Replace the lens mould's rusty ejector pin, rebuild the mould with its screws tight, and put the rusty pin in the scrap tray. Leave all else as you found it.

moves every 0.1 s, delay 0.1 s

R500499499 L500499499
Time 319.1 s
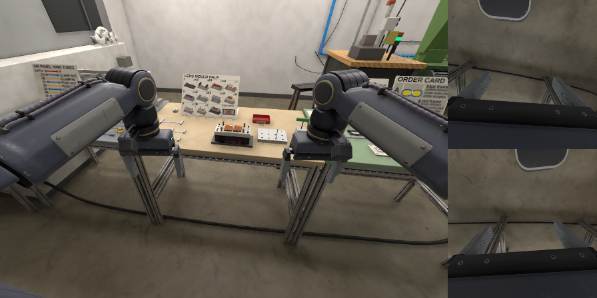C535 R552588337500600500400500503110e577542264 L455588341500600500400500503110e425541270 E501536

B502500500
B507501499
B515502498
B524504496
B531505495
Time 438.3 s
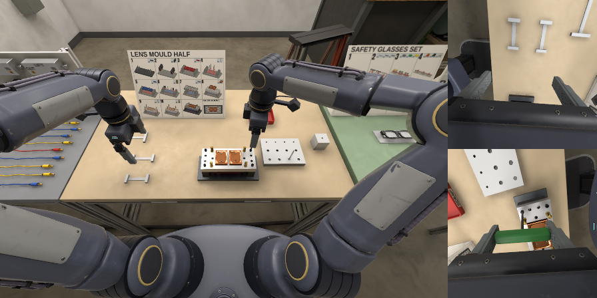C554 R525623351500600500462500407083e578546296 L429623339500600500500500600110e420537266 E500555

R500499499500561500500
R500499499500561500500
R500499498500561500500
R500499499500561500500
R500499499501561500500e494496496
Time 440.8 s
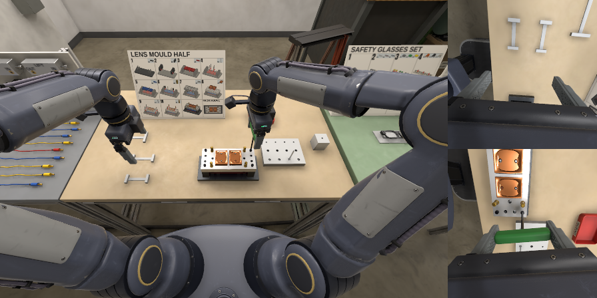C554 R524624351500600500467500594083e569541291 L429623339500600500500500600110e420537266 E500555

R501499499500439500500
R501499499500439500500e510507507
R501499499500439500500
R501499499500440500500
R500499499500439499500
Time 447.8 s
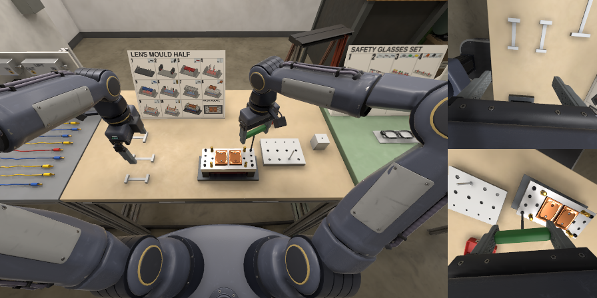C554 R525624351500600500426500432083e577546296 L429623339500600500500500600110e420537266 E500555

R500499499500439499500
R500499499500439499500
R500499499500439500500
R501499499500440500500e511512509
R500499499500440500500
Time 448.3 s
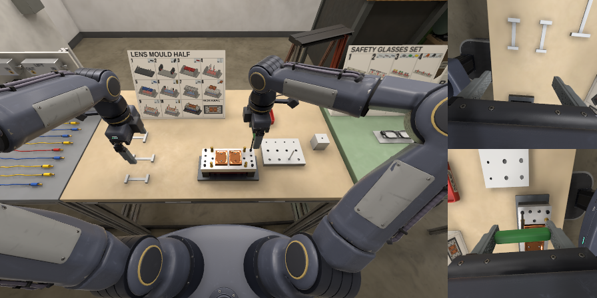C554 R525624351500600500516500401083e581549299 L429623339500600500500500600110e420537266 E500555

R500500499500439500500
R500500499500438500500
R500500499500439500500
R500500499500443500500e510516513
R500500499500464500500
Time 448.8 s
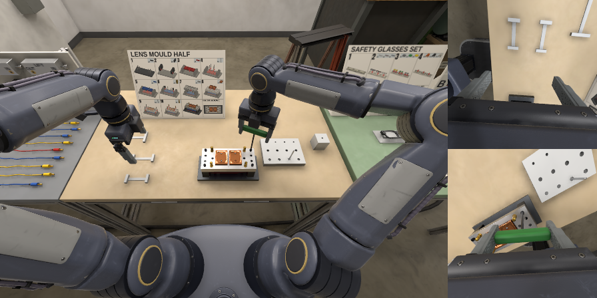C554 R524624351500600500598500479083e587557305 L429623339500600500500500600110e420537266 E500555

R500500499500485500500
hold
hold
R501496499
R501494499500504500500
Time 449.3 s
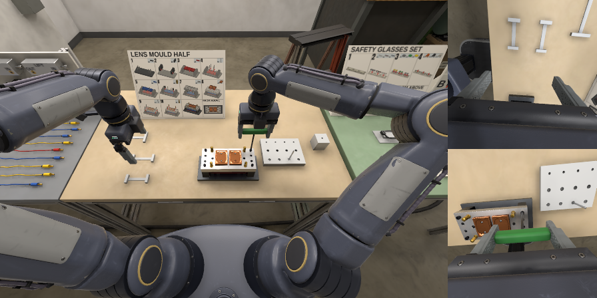C554 R524624351500600500600500501083e588558306 L429623339500600500500500600110e420537266 E500555

R501494499500524500500
R500497499500546500500
R500498499500559500500
R500499499500561500500
R500499499501561500500e491489491
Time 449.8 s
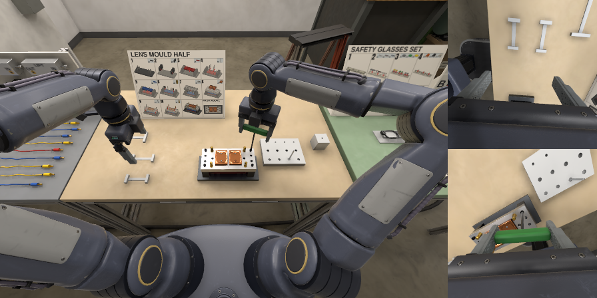C554 R525622351500600500580500440083e584552301 L429623339500600500500500600110e420537266 E500555

R501499499501561500500
R501499499500561500500
R501499498500561501500
R500499498500561500500
R501499498500562500500
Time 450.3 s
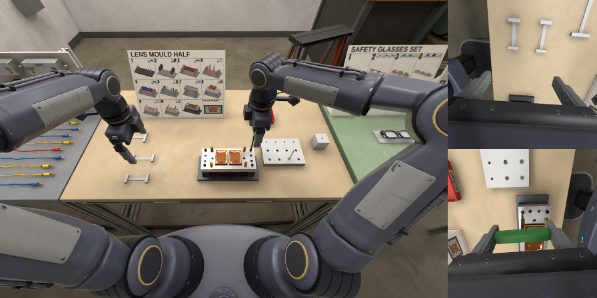C554 R525622351500600500484500401083e579547296 L429623339500600500500500600110e420537266 E500555

R500499499500561500500e493494495
R500500499500561500500
R500500499500561500500
R500499498500562500500
R500499498500560500500
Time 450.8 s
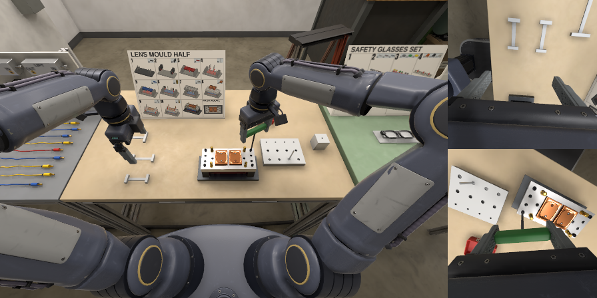C554 R525623351500600500405500469083e574544293 L429623339500600500500500600110e420537266 E500555

R500499498500561500500
R500499499501562500500
R499499499501562500500e494497497
R499499499500562500500
R500499499500561500500
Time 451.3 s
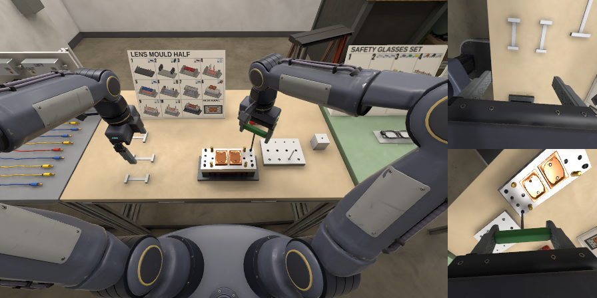C554 R524622351500600500422500562083e571542291 L429623339500600500500500600110e420537266 E500555

R500499500500562500500
R500499499501561500500
R500499500501562500500
R501499499501558500500
R501500499500536501500
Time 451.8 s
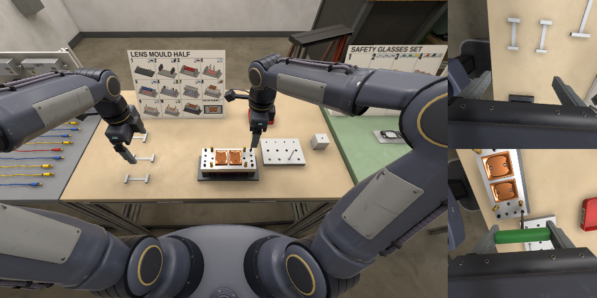C554 R524622351500600500520500598083e566539289 L429623339500600500500500600110e420537266 E500555

R501501499500515500500
R500502499
R500503499500500500500
R500503499
R501502499500497500500
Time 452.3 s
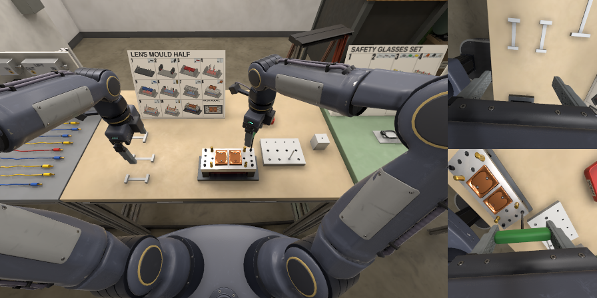C554 R524624351500600500551500586083e565539289 L429623339500600500500500600110e420537266 E500555

R500501499500477500500
R500500498500455500500
R500500498500443500500e510505505
R501500498500441500500
R501500499499442500500
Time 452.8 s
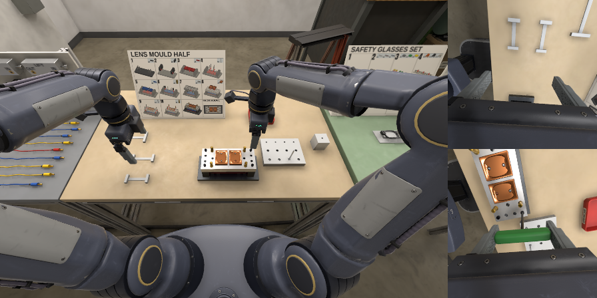C554 R524624351500600501490499600083e568541290 L429623339500600500500500600110e420537266 E500555

R501500499499441500500
R501500499500442500500
R501500498500442500500
R501500499500441500500
R501500499500441500500e510506508
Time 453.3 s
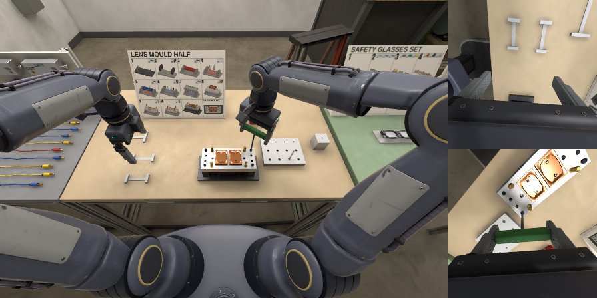C554 R524624351500600501414500550083e571542292 L429623339500600500500500600110e420537266 E500555

R501500499500441500500
R501500499500442500500
R501500499500442499500
R501500499500442499500
R501500499500441500500
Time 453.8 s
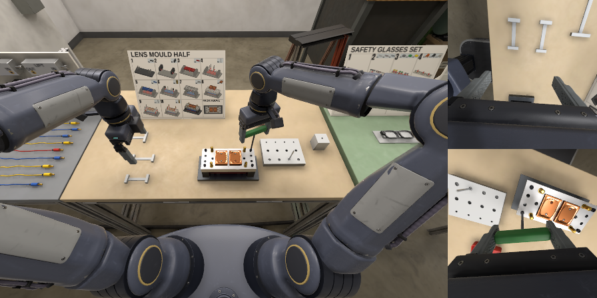C554 R525624351500600500419500441083e577546295 L429623339500600500500500600110e420537266 E500555

R501500499500441500500e510510509
R501500499500441500500
R500499500500441499500
R500499500500441499500
R500499499500441500500
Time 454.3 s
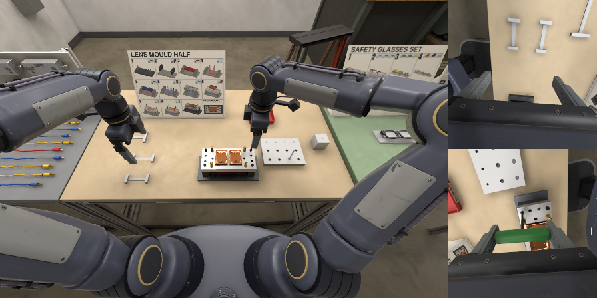C554 R525624351500600500511500401083e581550299 L429623339500600500500500600110e420537266 E500555

R501499499500442500500e511512509
R500499499501442500500
R500500499500441500500
R500500499500445500500
R500499499500465500500
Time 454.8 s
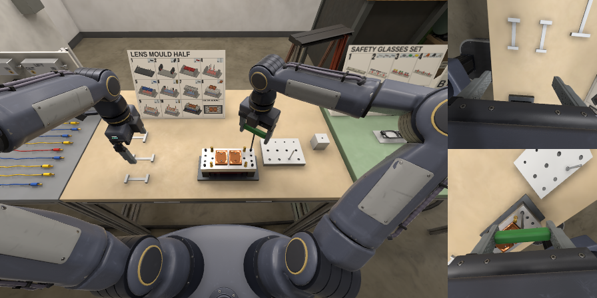C554 R524624351500600500592500460083e586556304 L429623339500600500500500600110e420537266 E500555

hold
R500499499500498500500
hold
R500498499500502500500
R500489499500514500500
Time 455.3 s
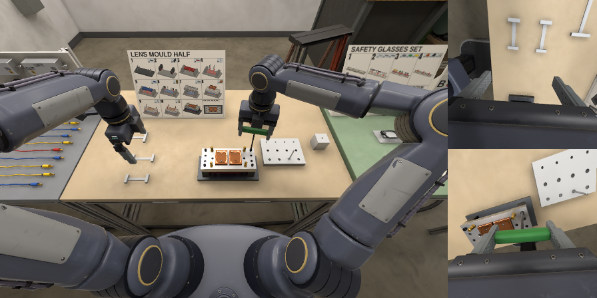C554 R524624351500600500598500480083e587556304 L429623339500600500500500600110e420537266 E500555

R503479500500529500500e496490491
R515478503500544500500e499487484
R530485507500553500500e503487478
R547492511500557500500e507489475
R557497514500556500500
